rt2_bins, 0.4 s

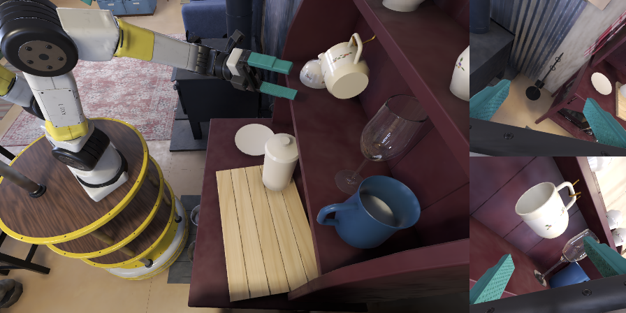R 509 -599 416, 19 -98 9, -45 -1 89, 104. L 423 212 429, 60 -48 -64, -45 -86 22, 110. Camera 106 -823 751, 40 42 -82, 69 -72 -3

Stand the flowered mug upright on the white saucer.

0 161 130 127 84 146 106 14 128 128 128 128 128 128 0
